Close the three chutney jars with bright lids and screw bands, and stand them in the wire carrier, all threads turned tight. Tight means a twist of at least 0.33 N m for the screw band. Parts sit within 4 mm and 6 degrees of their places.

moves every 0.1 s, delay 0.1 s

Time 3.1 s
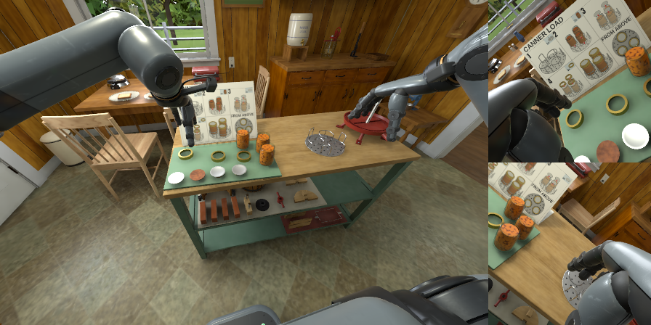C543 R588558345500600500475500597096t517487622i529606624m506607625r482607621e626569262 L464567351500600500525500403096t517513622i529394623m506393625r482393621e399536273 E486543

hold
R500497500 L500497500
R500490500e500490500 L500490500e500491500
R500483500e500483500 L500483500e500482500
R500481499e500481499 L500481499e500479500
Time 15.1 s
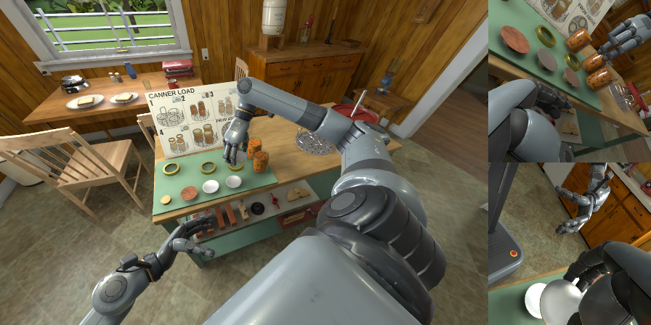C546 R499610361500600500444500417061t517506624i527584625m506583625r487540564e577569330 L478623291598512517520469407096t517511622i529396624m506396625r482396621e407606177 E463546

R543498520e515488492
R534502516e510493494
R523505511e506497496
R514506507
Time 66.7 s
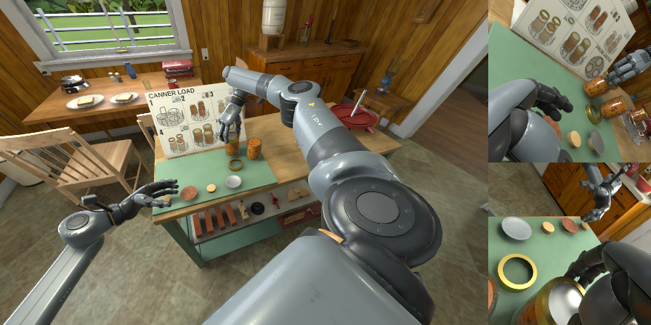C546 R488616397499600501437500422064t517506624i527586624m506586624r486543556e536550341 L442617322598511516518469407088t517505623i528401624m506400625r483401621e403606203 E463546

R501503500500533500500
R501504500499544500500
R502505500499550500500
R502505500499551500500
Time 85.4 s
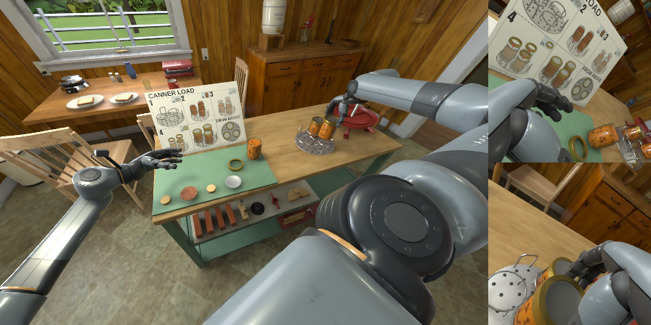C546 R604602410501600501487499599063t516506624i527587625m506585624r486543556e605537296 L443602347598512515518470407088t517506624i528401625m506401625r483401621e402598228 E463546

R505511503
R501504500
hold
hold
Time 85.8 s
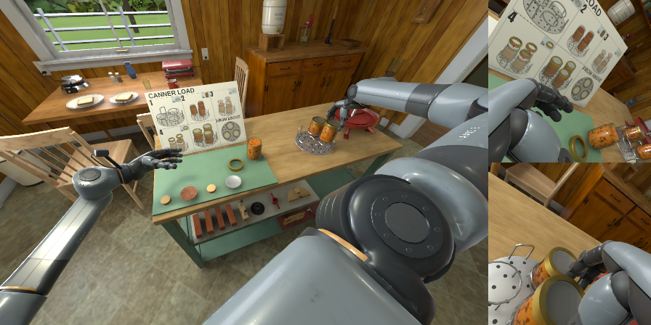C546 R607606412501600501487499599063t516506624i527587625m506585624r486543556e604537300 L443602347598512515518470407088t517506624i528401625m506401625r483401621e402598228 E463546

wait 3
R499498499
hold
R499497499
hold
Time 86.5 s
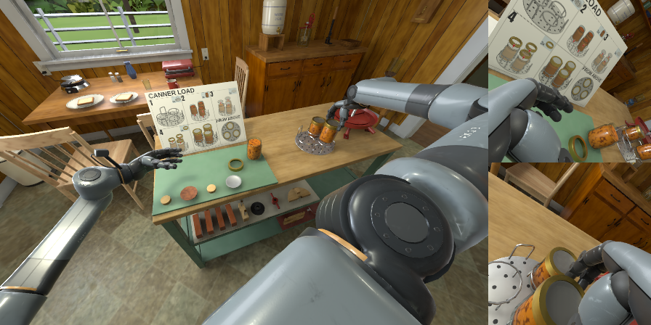C546 R607606412501600502487499599063t516506624i527587625m506585624r486543556e604537300 L443602347598512515518470406088t517506624i528401625m506401625r483401621e402598228 E463546

hold
hold
R505502501500500499500
R509507502500500498500
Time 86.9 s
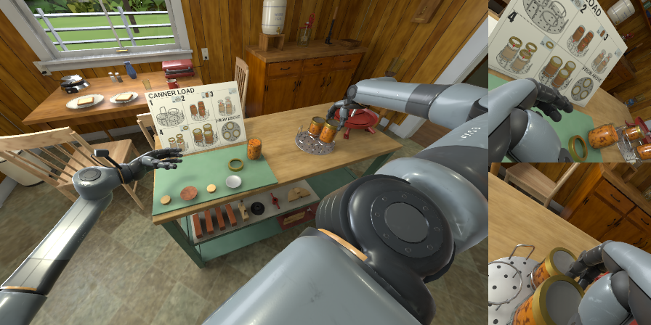C546 R607606412501600502487499599063t516506624i527587625m506585624r486543556e604537300 L443602347598512515518470406088t517506624i528401625m506401625r483401621e402598228 E463546

R507510501500500498500e495495508
R503510500e495494507
R500510499
R499509499
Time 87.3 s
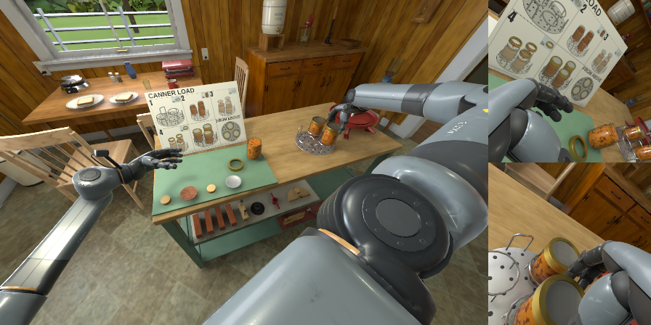C546 R609612412503600501487499599063t516506624i527587625m506585624r486543556e602535303 L443602347598512515518470407088t517506624i528401625m506401625r483401621e402598228 E463546

R500509499
R501509499
R500506500
R500503499
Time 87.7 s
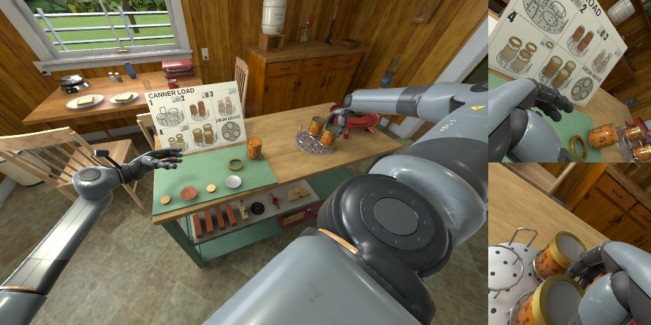C546 R609616412503600501487499599063t516506624i527587625m506585624r486543556e600535305 L443602347598512515518470406088t517506624i528401625m506401625r483401621e402598228 E463546

R499501500
R499501499t503525498i500486500m499489499
Rt501508500i500495500m500496500
R500500499t500499500i500501500m500501500
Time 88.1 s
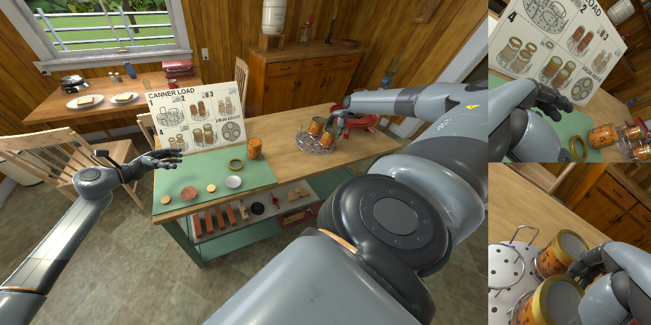C546 R609618413503600502487499599063t517506624i527587625m506585624r486543556e600535307 L443602347598512515518470406088t517506624i528401625m506401625r483401621e402598228 E463546

Rt500499500i500501500
Rt500499500i500502500m500502500
Rt500499500i500502500m500502500
Rt500495500i500505500m500507500r500499502
Rr500499505
Rt500497500r500499505
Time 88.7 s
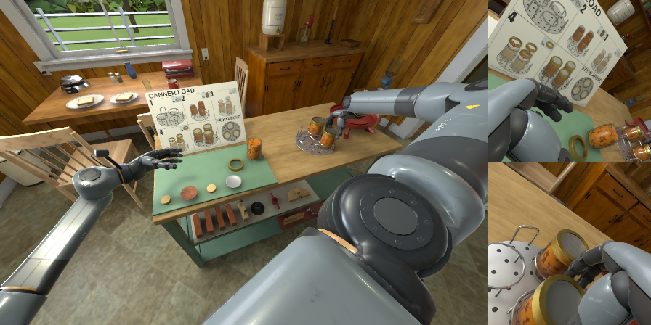C546 R609618413503600501487499599072t516502624i528591625m506589624r486543557e600535307 L443602347598512515518470406088t517506624i528401625m506401625r483401621e402598228 E463546

Rr500499505
Rt500501500r500499505
Rr500499504
Rr500499503
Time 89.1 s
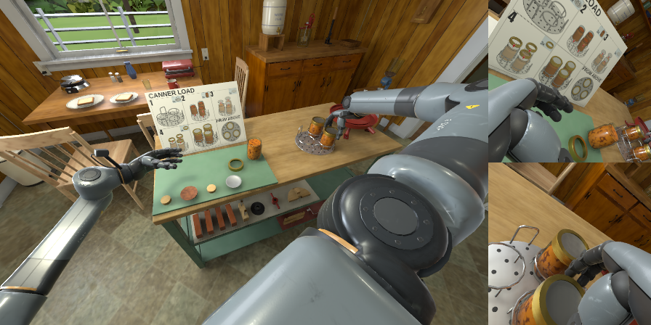C546 R609618413503600501487499599078t516499624i528594625m506593624r487541563e600535307 L443602347598512515518470406088t517506624i528401625m506401625r483401621e402598228 E463546

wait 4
R500500500
hold
hold
R500489500500497500500
R496479498500492500500t500498500i500502500m500502500
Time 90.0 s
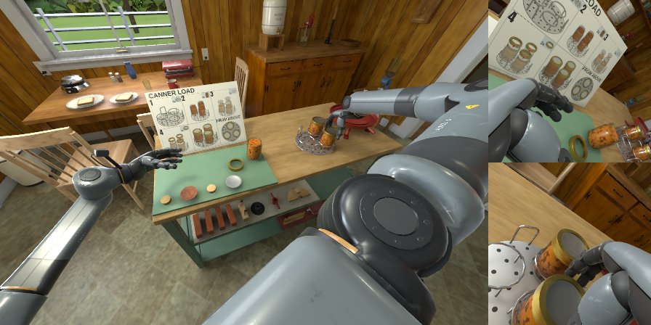C546 R609618413503600501487499599077t517500624i528594625m506593624r487540566e600535307 L443602347598512515518470406088t517506624i528401625m506401625r483401621e402598228 E463546

R478479488500486500500e509497483
R459484478500481500500i500501500e513499476
R449490472499477500500
R445496471499475501500
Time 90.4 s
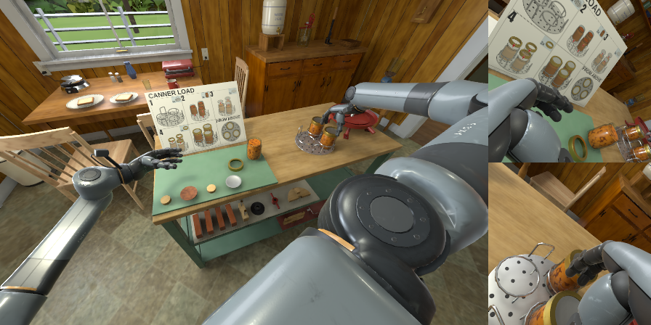C546 R603611409503600502471499596081t516498624i528596625m506595624r487540566e604535299 L443602347598512515518470406088t517506624i528401625m506401625r483401621e402598228 E463546

R445502471499475501500
R444504472499475501500
R444506471499475501500
R444506470499474502500
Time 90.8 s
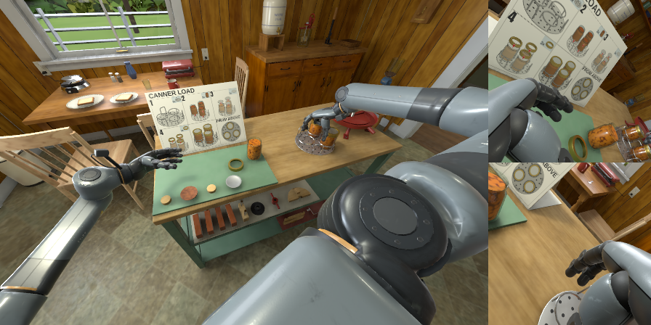C546 R577610395503600502435500576081t516498624i528595625m506595624r487540566e607536293 L443602347598512515518470406088t517506624i528401625m506401625r483401621e402598228 E463546

R444507471499474501500e500506503
R444508471499475501500e498505508
R445509471499475501500
R446510471499475501500
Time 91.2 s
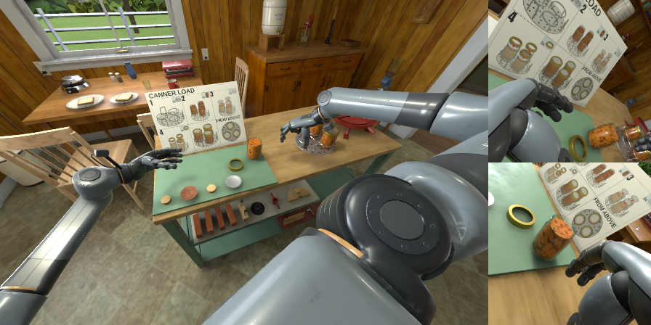C546 R553613382501600502411500546081t516498624i528595625m506595624r487540566e607537294 L443602347598512515518470406088t517506624i528401625m506401625r483401621e402598228 E463546

R445510471499475501500
R446511472499475500500
R446512472499475500500
R446512472499476501500 L500500500
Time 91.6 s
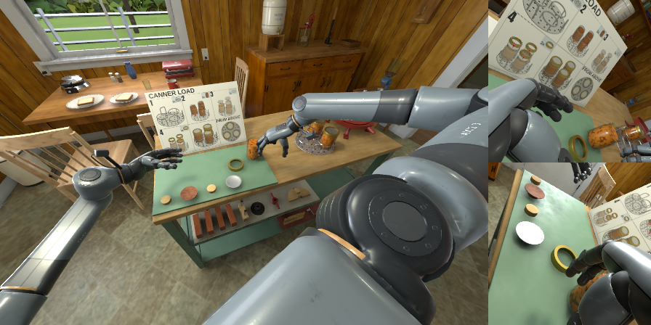C546 R529618370500600501400500509081t516498624i528595625m506595624r487540566e601535304 L443602347598512515518470406088t517506624i528401625m506401625r483401621e402598228 E463546

R447514472500476501500
R449515473500475500500
R454516475500477500500e458492535
R462517479499480500500
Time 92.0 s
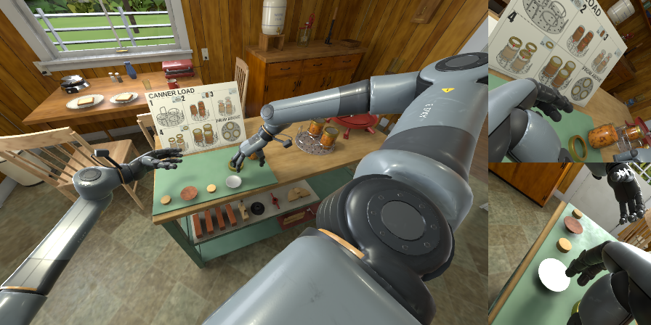C546 R505624357500600500404500472081t516498624i528595625m506595624r487540566e587531320 L444602347598512515518470406088t517506624i528401625m506401625r483401621e402598228 E463546

R474514486500484500500
R485512492500489501500
R494507497500495501500
hold
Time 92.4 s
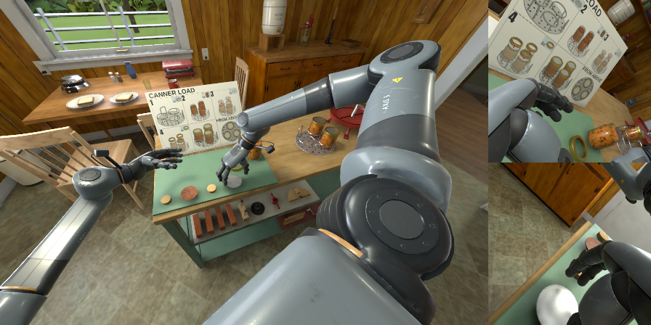C546 R493630351500600500414500449081t516498624i528595625m506595624r487540566e574530329 L444602347598512515518470406088t517506624i528401625m506401625r483401621e403598228 E463546

hold
hold
R499504500
R498509500t500502500i500497500m500497500
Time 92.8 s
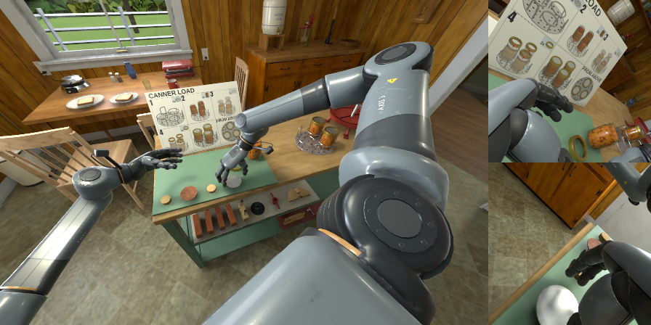C546 R493631350500600500415500448081t516498624i528595625m506595624r487540566e573531330 L444602347598512515518470406088t517506624i528401625m506401625r483401621e402598228 E463546

R499510501i500499500m500498500
R500508501i500499500r500500499
R500505500t500504500i500496500m500496500r500500501
R500503499t500504500r500500501
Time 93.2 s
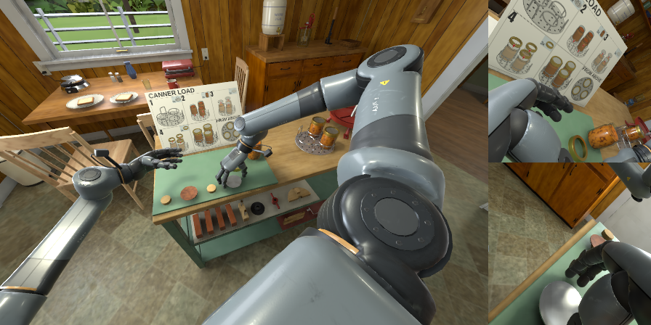C546 R492635351500600500415500448078t517500624i528594625m506593624r487540566e571532331 L444602347598512515518470406088t517506624i528401625m506401625r483401621e403598228 E463546

Rt500502500i500499500m500499500r500500499
Rt500501500i500499500m500499500r500501500
Rt500501500m500499500
Rr500500499
Rt500504500i500496500m500495500r500499500
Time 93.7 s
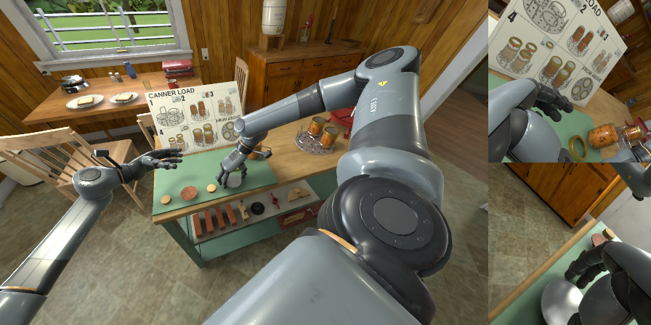C546 R492636350500600500415500448070t517504624i528590625m506590624r487541567e571533331 L444602347598512515518470406088t517506624i528401625m506401625r483401621e402598228 E463546

Rt500504500i500495500
Rt500504500i500495500m500496500r500500501
Rt500501500i500499500m500499500
Rt500501500m500499500r500501499
Rt500502500i500499500r500500498
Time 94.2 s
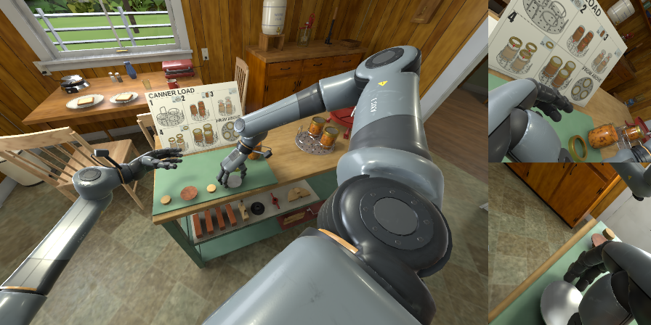C546 R492636350500600500415500448062t517507624i527586625m506585624r487541566e571533331 L444602347598512515518470406088t517506624i528401625m506401625r483401621e402598228 E463546

Ri500499500r500500498
Rm500499500
Rm500498500r500500499
Ri500499500
hold
Rm500499500
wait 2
R501491500
R502480502
R506468511
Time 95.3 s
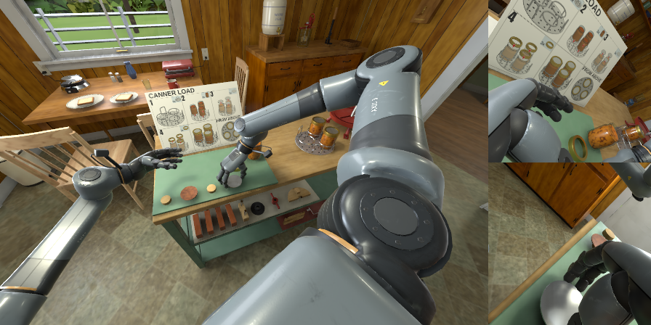C546 R492634350500600500415500448061t517507624i527585625m506585624r487540564e572532331 L444602347598512515518470406088t517506624i528401625m506401625r483401621e403598228 E463546

R511461521500499500500
R517462532
R521466540
R524472544
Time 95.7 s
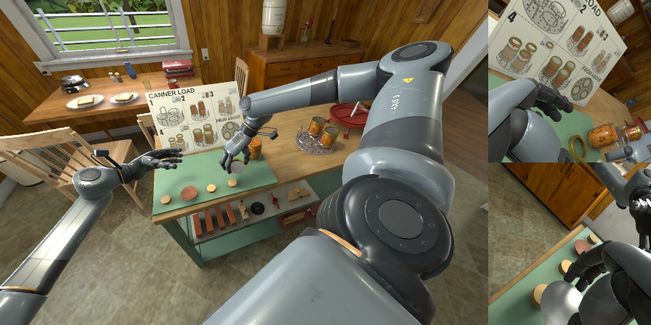C546 R497619359500600500415500448061t517507624i527585625m506585624r487540564e577530327 L444602347598512515518470406088t517506624i528401625m506401625r483401621e402598228 E463546

R524478546e491498505
R523484544e486500509
R522489542e484503510
R519498535e483506511
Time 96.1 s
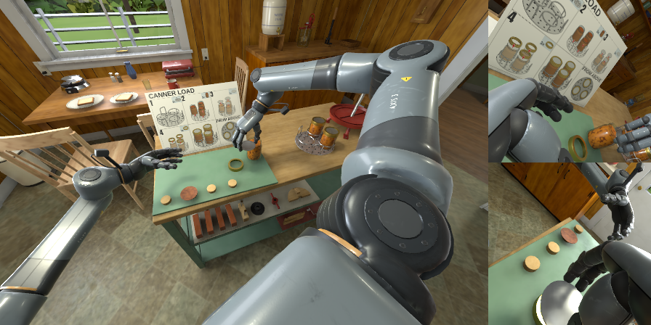C546 R507609379500600500415500448061t517507624i527585625m506585624r487540564e575530329 L444602347598512515518470406088t517506624i528401625m506401625r483401621e402598228 E463546

R515504528e486510510
R509508518501500500500e492511507
R505510508
R502506503
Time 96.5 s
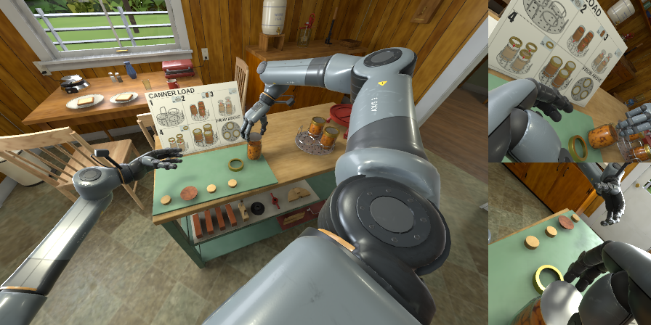C546 R514610391500600499415500447061t517507624i527585625m506585624r487540564e569534333 L444602347598512515518470407088t517506624i528401625m506401625r483401621e402598228 E463546

hold
hold
hold
R500504499
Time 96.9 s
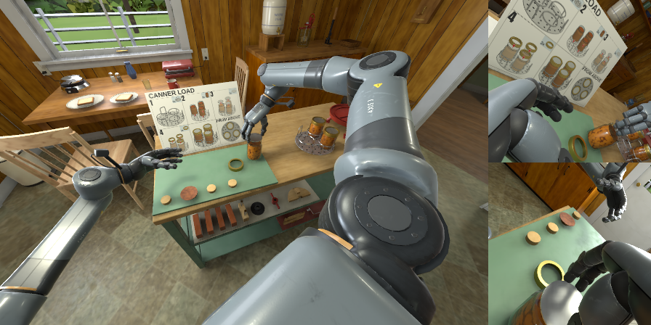C546 R514611392500600500415500447061t517507624i527585625m506585624r487540564e568535333 L444602347598512515518470406088t517506624i528401625m506401625r483401621e402598228 E463546

R500508498501500500500
R500508499e504506500
R500506500e504509501
R500505500e501505501
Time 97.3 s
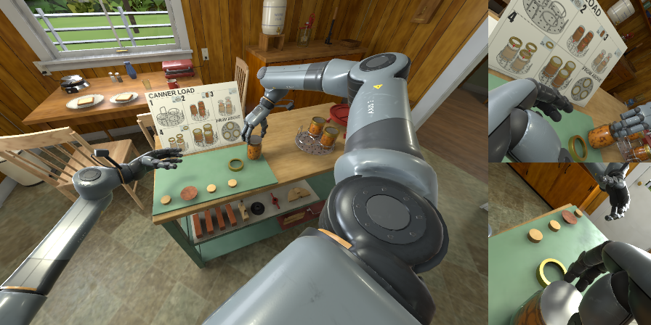C546 R514614392500600501415500447061t517507624i527585625m506585624r487540564e569536333 L444602347598512515518470406088t517506624i528401625m506401625r483401621e403598228 E463546

R500504500500500501500
Rt500501500
Rt500499500i500501500m500501500
Rt500498500i500502500m500502500
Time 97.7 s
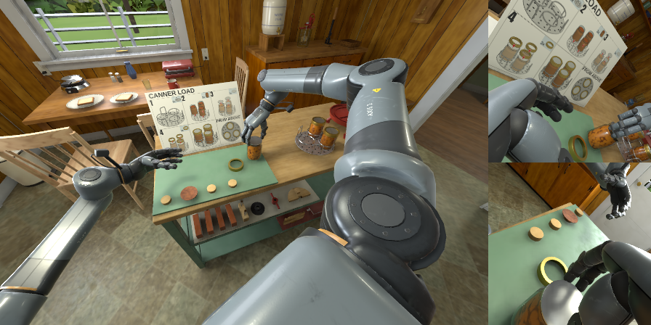C546 R514616392499600501415500447062t517507624i527585625m506585624r487540564e569537334 L444602347598512515518470406088t517506624i528401625m506401625r483401621e403598228 E463546

Rt500498500i500503500m500503500
Rt500497500i500503500m500504500
Rt500496500i500504500m500505500r500500501
Rr500500502
hold
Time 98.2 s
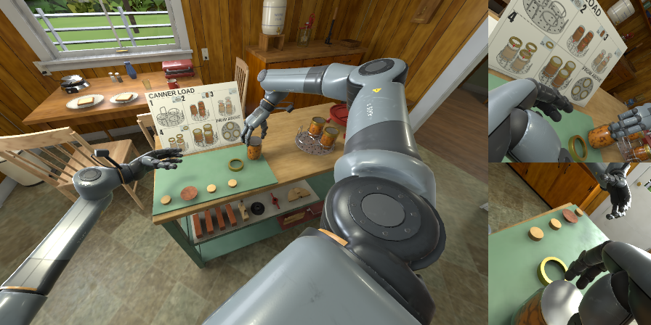C546 R514616392499600501415500447070t517503624i527590625m506590624r487540565e569537333 L444602347598512515518470406088t517506624i528401625m506401625r483401621e403598228 E463546

hold
Rr500500501
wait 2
R500489499500498500500
R499477498500495500500t500497500i500503500m500503500
R493463495500492500500t500493500i501507500m500507500
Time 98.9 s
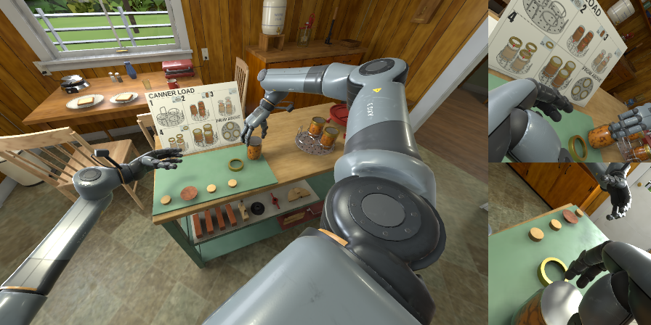C546 R514615392499600501415500447072t517502624i528591625m506591624r487540567e569537333 L444602347598512515518470406088t517506624i528401625m506401625r483401621e402598228 E463546

R486456490500490499500
R474464480500488499500e494486499
R464482473499487499500e490490501
R464511474499487500500e485499506
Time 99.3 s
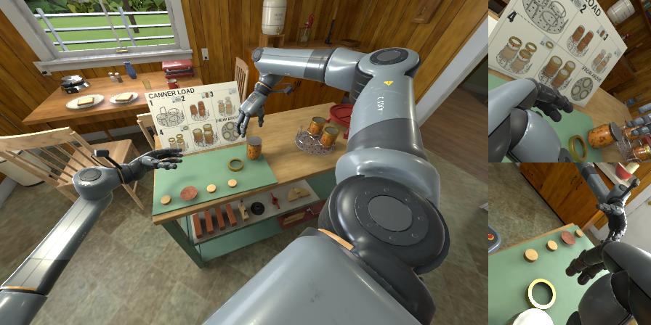C546 R508598387500600501424500435086t517495624i528597625m506598624r487540567e569532332 L443602347598512515518470406088t517506624i528401625m506401625r483401621e402598228 E463546

R471538479500487500500
R481552486500487500500
R488555491500487500500
R494551495500487500500e477521511
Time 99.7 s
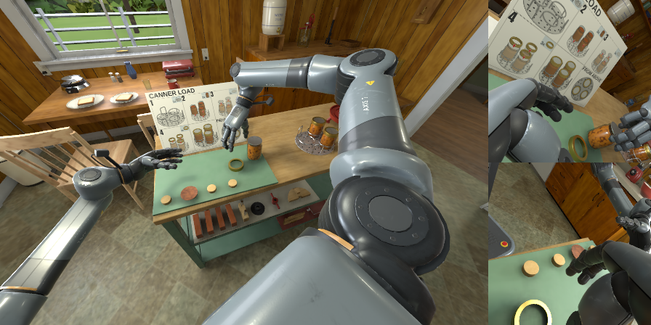C546 R495610377500600500439500421086t517495624i528598625m506598624r487540567e561535336 L444603347598512515518470406088t517506624i528401625m506401625r483401621e403598228 E463546

R497543497500489500500e479518508
R498532498500492500500
R500521499500494500500
R501510500
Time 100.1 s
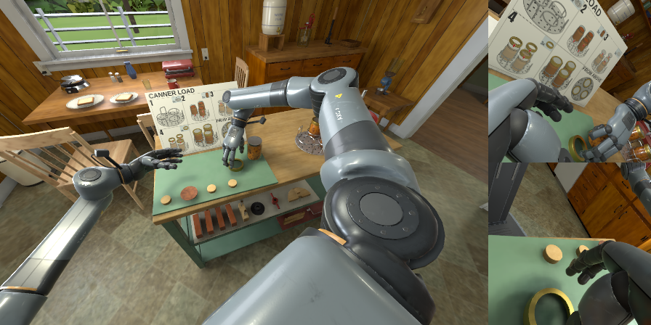C546 R493628375501600500452500412086t517495624i528598625m506598624r487540567e553544340 L444603347598512515518470406088t517506624i528401625m506401625r483401621e403598228 E463546

hold
hold
hold
R499505499
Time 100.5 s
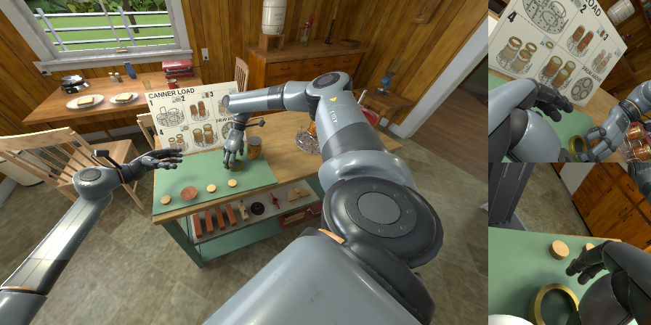C546 R493632376500600500456500410086t517495624i528598625m506598624r487540567e551546340 L444602347598512515518470406088t517506624i528401625m506401625r483401621e402598228 E463546

R498511499
R498513499501500500500
R499510500
R500507500
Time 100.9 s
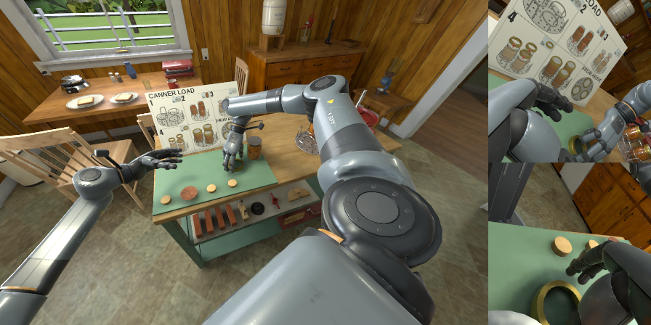C546 R493636375500600500456500410086t517495624i528598625m506598624r487540567e550547340 L444602347598512515518470406088t517506624i528401625m506401625r483401621e402598228 E463546

R501504500
hold
hold
R500500500t500502500i500497500m500497500
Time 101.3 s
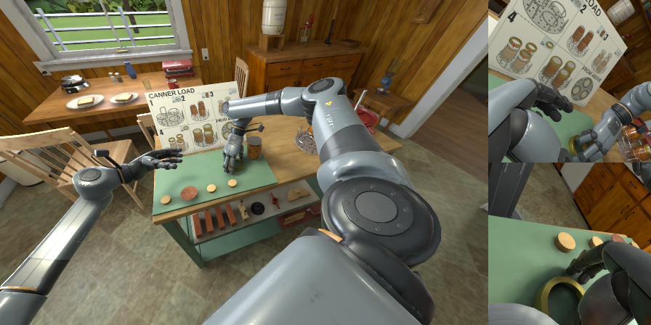C546 R493638375500600501456501410086t517495624i528598625m506598624r487540567e550549340 L444602347598512515518470406088t517506624i528401625m506401625r483401621e402598228 E463546

Rt500508500i499492500m500491500
Rt500511500i499488500m500487500
Rt500511500i499489500m500488500
Rt500510500i500496500m500495500
Rt500502500i500499500m500499500
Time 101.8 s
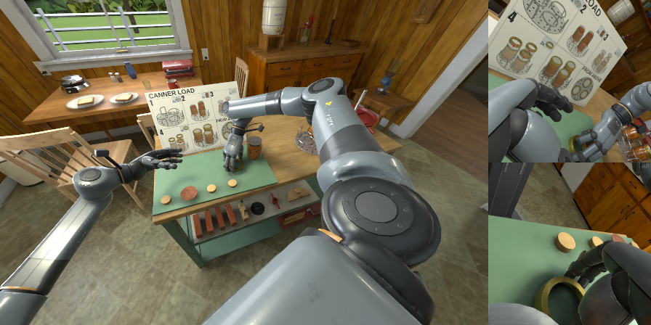C546 R493638375500600501456501410067t517504624i527587625m506587624r487540567e550549340 L444602347598512515518470406088t517506624i528401625m506401625r483401621e403598228 E463546

Rt501508500i500497500m500497500r500500498
Rt501514500i499493500m500494499r500500497
Rt501516500i499492500m500493499r500500497
Rt501517500i499490500m500491499r500500497
Rr500500497
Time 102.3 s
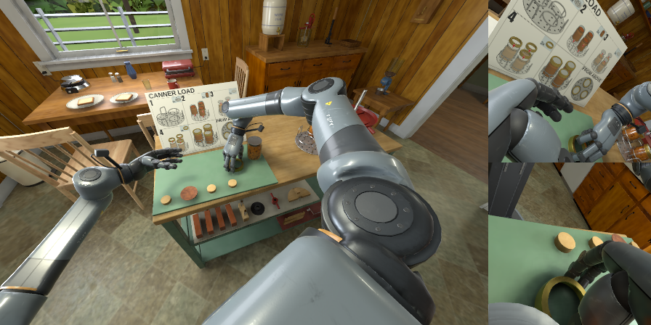C546 R493638375500600501456501410065t517505624i527587625m506587624r487540564e550549340 L444602347598512515518470406088t517506624i528401625m506401625r483401621e403598228 E463546

Rr500500497
Rr500500497
R500498500t501520499i499489500m500490499r500500497
R500490500500498500500t502531496i499484499m500485498r500501498
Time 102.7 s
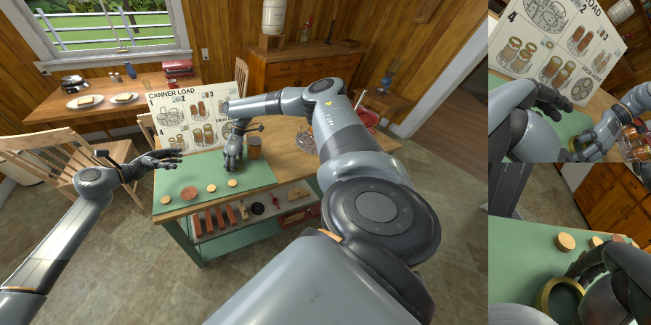C546 R493638375500600501456501410065t517505624i527587625m506586624r487540560e550549340 L444602347598512515518470406088t517506624i528401625m506401625r483401621e403598228 E463546

R500479500501496500500t502533496i499483499m500484498r500501498
R502464501502492499500t503533495m500484497e505480496
R505451502503489499500r500501499e505474496
R511446506504488499500e509476495
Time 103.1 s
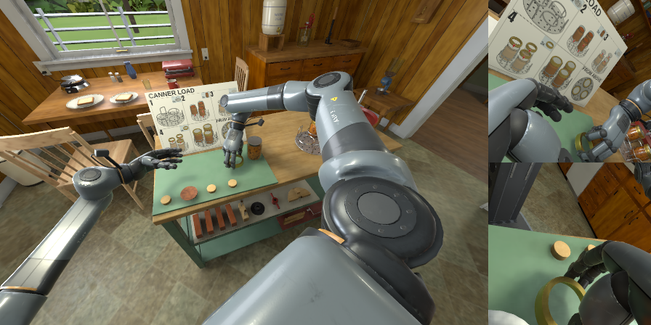C546 R493629376501600502462502408064t516506624i527586625m506586624r487541558e552544339 L444602347598512515518470406088t517506624i528401625m506401625r483401621e402598228 E463546

R518449511504487499500e509481495
R527464518504486499500e506489497
R534479524504486499500e504494498
R533495523503487499500
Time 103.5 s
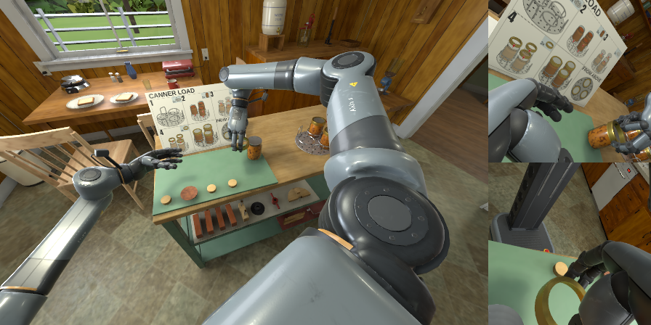C546 R499610380500600508478508403064t516506624i527586625m506586624r487542557e556535338 L444602347598512515518470406088t517506624i528401625m506401625r483401621e403598228 E463546

R527505518503489499500
R519510512503491499500
R511509507502494499500
R505505503
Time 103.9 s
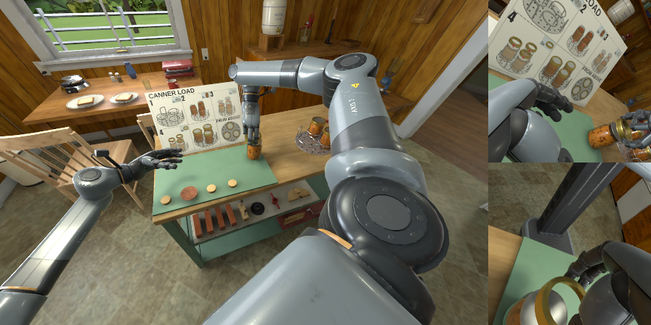C546 R512609389499599513498513401064t516506624i527586625m506586624r487542557e557536337 L444603347598512515518470406088t517506624i528401625m506401625r483401621e402598228 E463546

hold
hold
R500500500
R500501500
R500504501
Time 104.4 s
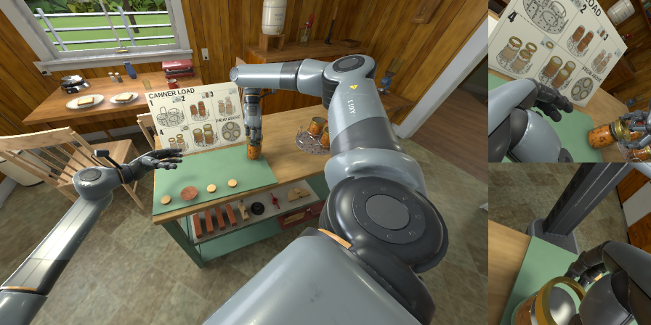C546 R514610390500599514500514401064t516506624i527586625m506586624r487542557e557537338 L444603347598512515518470406088t517506624i528401625m506401625r483401621e403598228 E463546

R501507502499500501500
R501507502
R500506502
R499505502499500500500t504533496r500501499
